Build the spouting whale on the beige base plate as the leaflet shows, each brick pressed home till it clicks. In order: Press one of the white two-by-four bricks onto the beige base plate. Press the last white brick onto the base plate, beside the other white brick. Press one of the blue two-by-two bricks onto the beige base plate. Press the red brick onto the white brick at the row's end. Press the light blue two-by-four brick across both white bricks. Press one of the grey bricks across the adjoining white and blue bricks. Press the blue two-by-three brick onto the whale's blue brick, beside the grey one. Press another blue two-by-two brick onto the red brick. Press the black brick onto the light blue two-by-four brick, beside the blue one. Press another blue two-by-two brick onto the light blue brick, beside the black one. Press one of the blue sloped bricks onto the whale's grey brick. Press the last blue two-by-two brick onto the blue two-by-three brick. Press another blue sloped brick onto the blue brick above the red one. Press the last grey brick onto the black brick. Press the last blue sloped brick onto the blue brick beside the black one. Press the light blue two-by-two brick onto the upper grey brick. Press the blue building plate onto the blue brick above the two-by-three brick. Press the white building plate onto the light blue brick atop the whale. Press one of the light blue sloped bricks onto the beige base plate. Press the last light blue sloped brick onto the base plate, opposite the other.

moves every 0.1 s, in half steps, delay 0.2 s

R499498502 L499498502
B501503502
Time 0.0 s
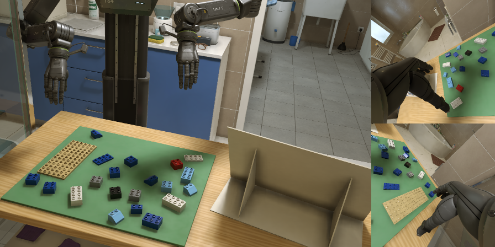C528 R414633529500600500511500401081t513490603i518589604m503590605r489590602l476588586e358606603 L510609526500600500489500599080t513510603i518411604m503410605r489410602l476412586e564557600

B503512507
B506523514
B509534520
B511544526
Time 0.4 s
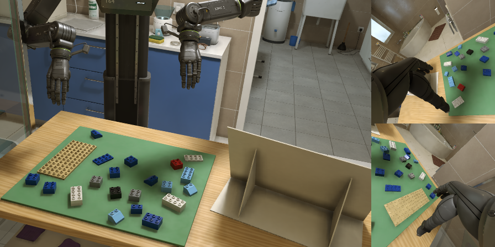C528 R418633528500600500512500401081t513490603i518589604m503590605r489590602l476588586e360606602 L513608526501600500488500599080t513510603i518411604m503410605r489410602l476412586e567557600

B512551530
L504500504 B513556533
B514559535
B514559535
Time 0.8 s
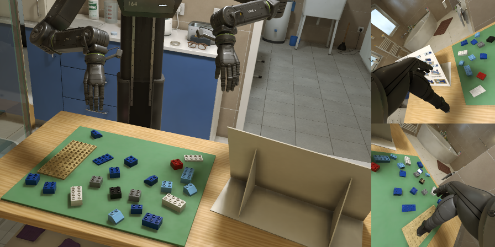C528 R446633524500600500519500402081t513490603i518589604m503590605r489590602l476588586e383606593 L541609529500600500481500598080t513510603i518411604m503410605r489410602l476412586e589557608

B513556534
B512552531
B511545527
B509536522
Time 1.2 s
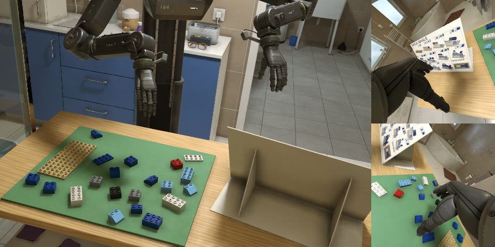C528 R486633522500600500529500404081t513490603i518589604m503590605r489590602l476588586e416606584 L580609537500600500471500596080t513510603i518411604m503410605r489410602l476412586e619557620

B507526515
B504514508
hold
hold
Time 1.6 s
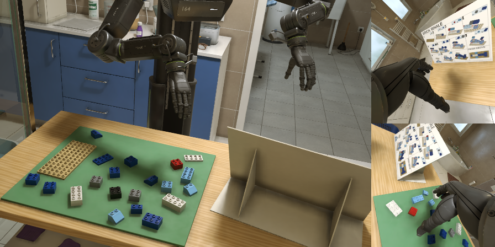C528 R513632523499600500536500407081t513490603i518589604m503590605r489590602l476588586e437606580 L606609545499600500464500593080t513510603i518411604m503410605r489410602l476412586e638557629

hold
hold
hold
hold
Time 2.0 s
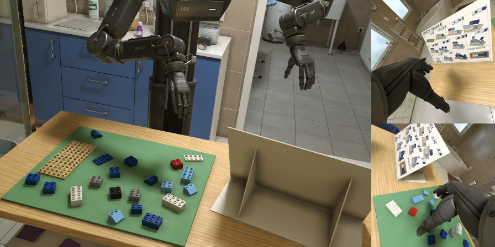C528 R512633523500600500536500407081t513490603i518589604m503590605r489590602l476588586e439606580 L605609544500600500464500593080t513510603i518411604m503410605r489410602l476412586e639557630

hold
hold
hold
hold
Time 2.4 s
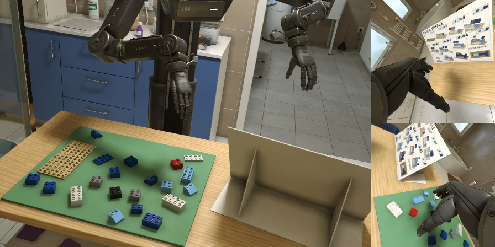C528 R513633523500600500536500407081t513490603i518589604m503590605r489590602l476588586e439606580 L606609545500600500464500593080t513510603i518411604m503410605r489410602l476412586e639557630

hold
hold
hold
R499498502
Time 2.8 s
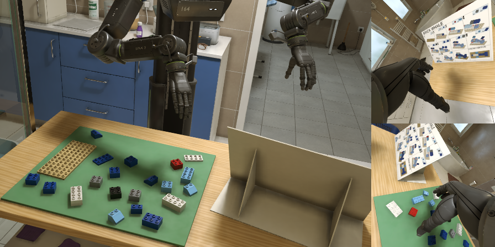C528 R512633523500600500536500407081t513490603i518589604m503590605r489590602l476588586e439606580 L606609544500600500464500593080t513510603i518411604m503410605r489410602l476412586e639557630

Re501504494 Le501504498
Re495500484 Le501508498
R499498502e486492470 L499496502e501512498
R499496502e478484460 L499496502e501516498
Re475478452 Le501518498
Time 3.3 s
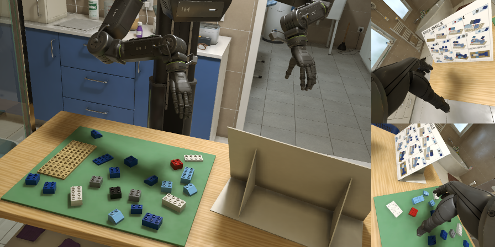C528 R513633523500600500536500407081t513490603i518589604m503590605r489590602l476588586e439606579 L606609545500600500464500593080t513510603i518411604m503410605r489410602l476412586e639557630

Re474474449 Le501520498
Re475472447 Le501524498
Re477472448 Le501526498
Re481472448 Le501530498
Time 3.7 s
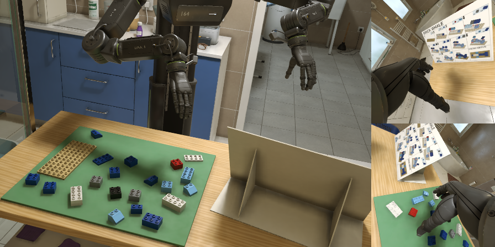C528 R513632523500600500536500407081t513490603i518589604m503590605r489590602l476588586e435603573 L606609544500600500464500593080t513510603i518411604m503410605r489410602l476412586e640560630

Re482474451 Le502530496
Re485476454 Le500534496
Re489478459 Le500534496
Re491478464 Le500534496
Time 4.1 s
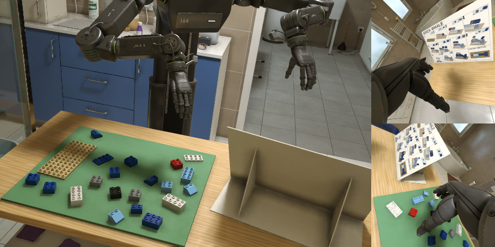C528 R513632523500600499536500407081t513490603i518589604m503590605r489590602l476588586e431599565 L606609545500600500464500593080t513510603i518411604m503410605r489410602l476412586e640564630

Re494480468 Le498532495
Re494482472 Le498534495
Re496484476 Le498534495
Re497488479 Le498532495
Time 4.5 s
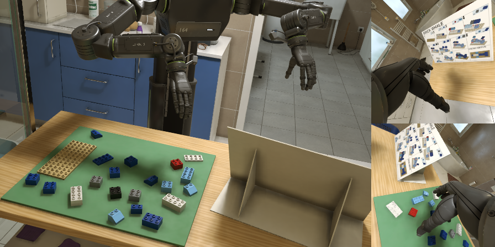C528 R513632523500600500536500407081t513490603i518589604m503590605r489590602l476588586e429595559 L606609545500600500464500593080t513510603i518411604m503410605r489410602l476412586e640570630

Re498492481 Le496532494
Re499498484 Le496528494
Re500500487 Le496522496
Re501504489 Le495516497
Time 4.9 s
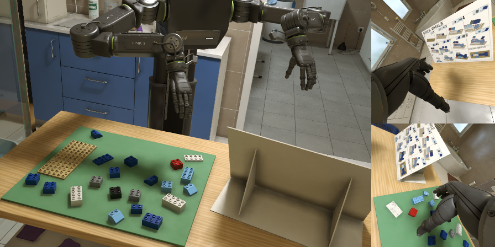C528 R513632523500600500536500407081t513490603i518589604m503590605r489590602l476588586e428593555 L606609544500600500464500593080t513510603i518411604m503410605r489410602l476412586e640575630

Re502506492 Le495514497
Re501508494 Le494514499
Re502508496 L499500502e494512499
R499500502e502506496 Le494510499
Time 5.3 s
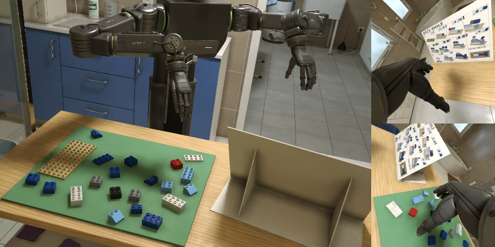C528 R513632523500600500536500407081t513490603i518589604m503590605r489590602l476588586e428594553 L606609544500600500464500593080t513510603i518411604m503410605r489410602l476412586e639578629

Re501504498 Le494508499
R499500502e503504499 Le494508499
hold
R499500502e503504499 Le496506498
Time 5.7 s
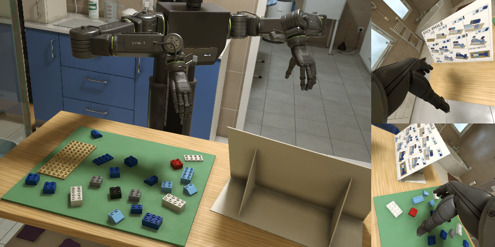C528 R513632523500600500536500407081t513490603i518589604m503590605r489590602l476588586e428594553 L606609544500600500464500593080t513510603i518411604m503410605r489410602l476412586e638580629

Re503504499 Le496504498
hold
hold
hold
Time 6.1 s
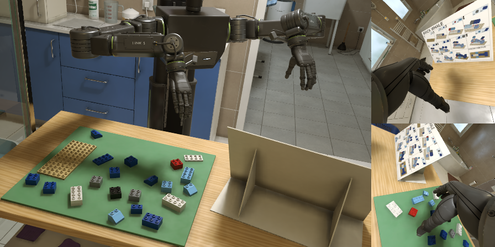C528 R512632523500600500536500407081t513490603i518589604m503590605r489590602l476588586e428595553 L606609544500600500464500593080t513510603i518411604m503410605r489410602l476412586e638580630

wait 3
Ri501500500r500487501l500496502
Ri502500500m501500500r500463494l502476506
Rm502500500r502448471l505451493
Rr502460456l506451469
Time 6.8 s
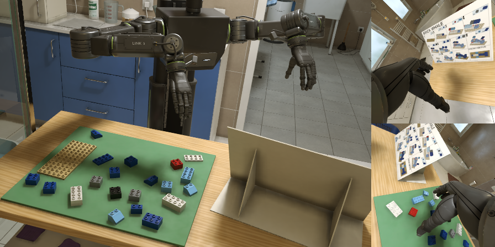C528 R512633523500600500536500407081t513490603i518589604m503590605r489587603l476587586e428595553 L606609544500600500464500593080t513510603i518411604m503410605r489410602l476412586e638581630

Rr502483464l504472462
Rr501497484l501494472
Rl500500491
Rt500501500i500496501m500498500r500500496l500500496
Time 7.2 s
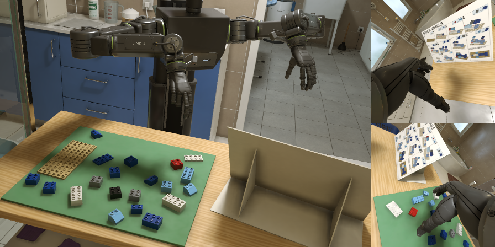C528 R512633523500600500536500407081t513490603i520589604m505590605r491534563l482532562e428595553 L606609544500600500464500593080t513510603i518411604m503410605r489410602l476412586e638581630

R498496486500506500500t500507501i500490501m500493500r500500496
R497494465500516500500t500512501i500486501m500488500e513482493
R498512436500528500500t500514501i500488500m500488500e527472487
R497534411500540500500t500506500i500496500m500490500e538466481
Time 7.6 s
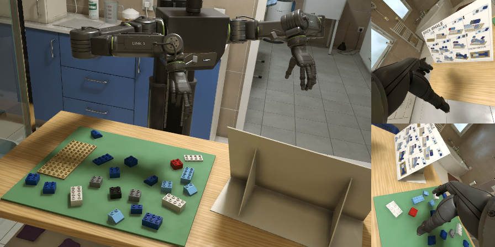C528 R512633522500600500535500406081t513492604i520584605m505587605r492534557l482532551e428595553 L606609544500600500464500593080t513510603i518411604m503410605r489410602l476412586e638581630

R496556395499546502500t500505500i500498500m500495500e552464477
R494566387497550501500t500504500i500498500m500499500e564462474
R493570385497550501500t500512500i500494500m500496500r500500498l501501498e574466472
R492570382496550500500t500502500i501500500m500499500r499500500l501500499e582484470
